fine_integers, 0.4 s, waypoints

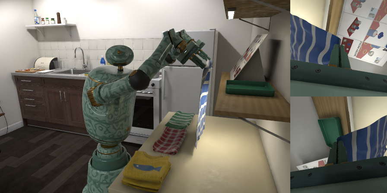R 629 -115 1252, 77 0 -64, -64 -1 -77, 2. L 631 163 1255, 77 1 -64, 64 1 77, 2. Base. Camera 728 -1173 1392, -34 90 -27, 94 35 -2
62861,-11514,125197,-17107,16948,-7959,180,63143,16327,125545,16876,17056,8033,248,0,0,0

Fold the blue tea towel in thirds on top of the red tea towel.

68251,-14177,124454,-16829,16867,-8128,0,68773,14425,124730,16847,16720,8293,114,1,3,-2
